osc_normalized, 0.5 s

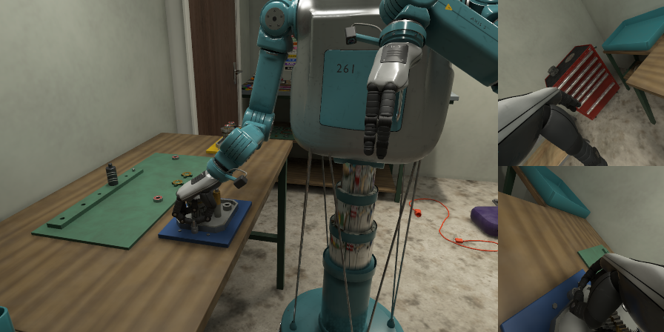R 405 -332 35, 3 -6 -100, 48 -87 7, 1, tips 18 35 106, 19 56 108, 6 45 63. L 468 66 316, 0 0 -100, -100 0 0, 96, tips 15 12 123, 21 -106 124, 4 -106 125. Base. Camera 1014 95 471, -85 -38 -37, -40 91 -2

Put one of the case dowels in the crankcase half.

[0.010, -0.021, 0.155, 0.000, 0.000, 0.014, 0.78, -0.001, -0.035, 0.001, -0.007, 0.049, -0.004, 0.000, -0.007, 0.037, 0.000, 0.000, 0.000, 0.000, 0.000, 0.000, -1.00, 0.000, 0.000, 0.000, 0.000, 0.000, 0.000, 0.000, 0.000, 0.000, 0.000, 0.000, 0.000]
